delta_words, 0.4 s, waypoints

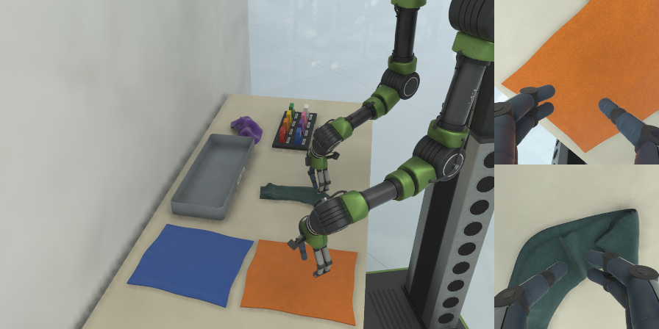R 221 1026 1376, 5 99 -14, 39 -14 -91, 22, tips 0 -20 145, 12 19 146, -12 19 146. L 144 963 937, 0 100 0, -51 0 86, 52, tips 0 35 145, 12 -34 147, -12 -34 147. Base. Camera 1080, -2 55 83, 100 4 0

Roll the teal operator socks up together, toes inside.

R left 1 up 12 near 1 tipaway 8 ccw 3 tipleft 3 open 1t500500500i500501500m500501500 L right 0 close 1t500501500i500499500m500501500 B500500500
